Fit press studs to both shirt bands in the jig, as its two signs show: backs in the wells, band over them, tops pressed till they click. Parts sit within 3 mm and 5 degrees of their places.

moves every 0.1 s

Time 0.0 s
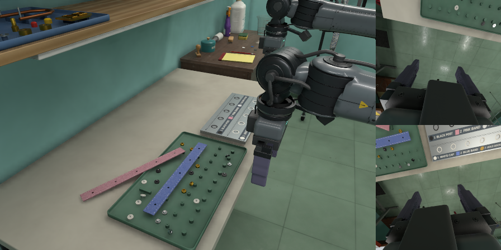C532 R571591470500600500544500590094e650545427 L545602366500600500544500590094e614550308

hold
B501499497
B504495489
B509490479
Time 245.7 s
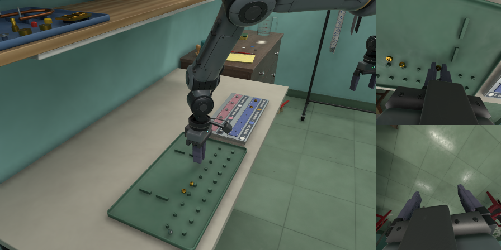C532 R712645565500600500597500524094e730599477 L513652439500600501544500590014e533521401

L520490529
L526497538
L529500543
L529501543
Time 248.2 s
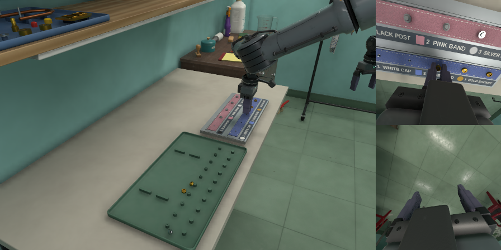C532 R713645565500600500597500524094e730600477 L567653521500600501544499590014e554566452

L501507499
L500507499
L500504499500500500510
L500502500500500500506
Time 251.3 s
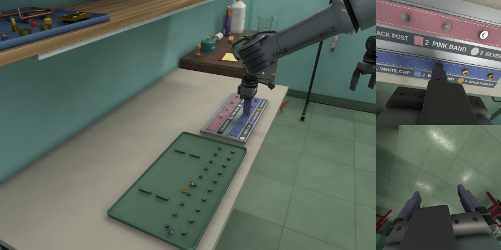C532 R712645565500600500597500524094e730599477 L567655521500600501544499590000e555567452

L501506497
L500498495
L494491486
L485487476500500501510e480486479
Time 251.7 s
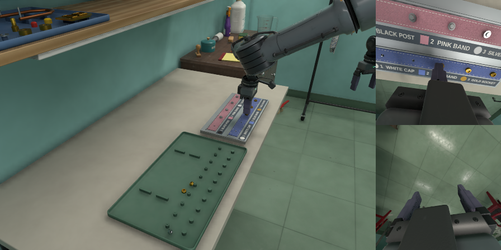C532 R713645565500600500597500524094e730600477 L565652517500600500544500590000e553567449

L477491465500500500507e475482469
L473497458500500500508
L472500454
L473501454500500499509
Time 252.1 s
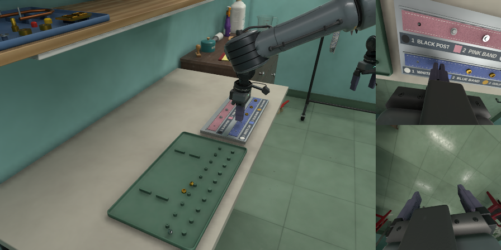C532 R713645565500600500597500524094e730599477 L554651498499600500544500590008e542559433

L472500455
L471500455
L471500455
L472500454500500500504
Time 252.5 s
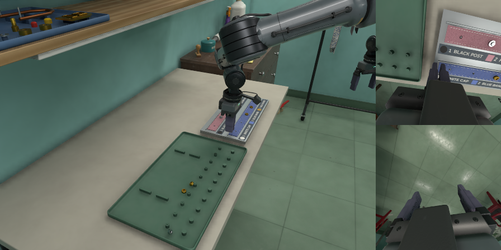C532 R713645565500600500597500524094e730599477 L542651478500600500544500590012e536548415

L472500454
L472500455
L472500455
L471500455500500500505
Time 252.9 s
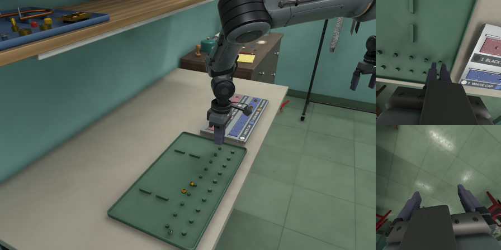C532 R713645565500600500597500524094e730599477 L530651457500600500544500590017e533532404

L471500455
L472500455
L472500454
L472500454500500500504
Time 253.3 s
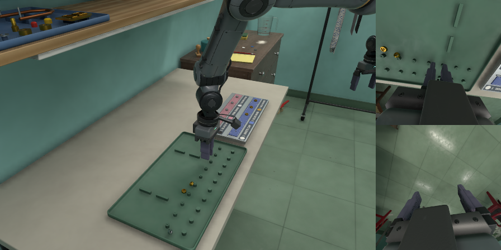C532 R713645565500600500597500524094e730599477 L517651436500600500544500590021e533518400

L472500454
L471501455
L472501456
L475502459
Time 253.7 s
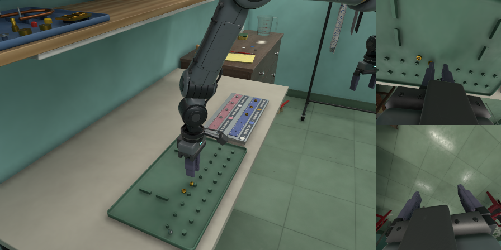C532 R713645565500600500597500524094e730599477 L505651416500600500544500590021e534513399

L480504468
L486507477500500500503
L492506487
L496504493
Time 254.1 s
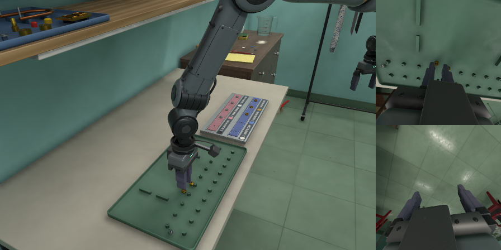C532 R713645565500600500597500524094e730599477 L500653407500600501544499590024e534515399

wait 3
L500500500
hold
hold
L500505499
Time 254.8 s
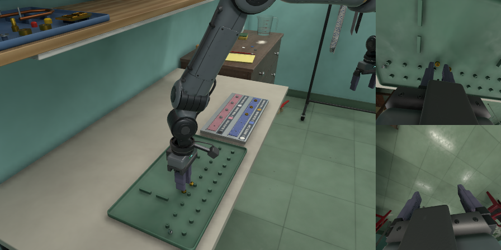C532 R713645565500600500597500524094e730599477 L500654407500600500544500590024e534515399

L499510499
L499511499
L500510500
L500507500
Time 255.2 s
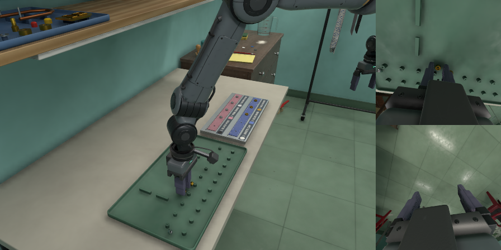C532 R713645565500600500597500524094e730599477 L500658407500600500544500590024e533520398

L500505500
hold
hold
L499500500500499501485
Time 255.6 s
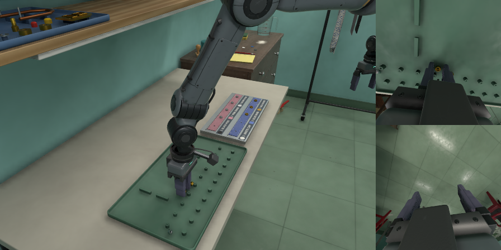C532 R713645565500600500597500524094e730599477 L500659407500600500544500590024e533521398

hold
L500500500500500500500
hold
hold
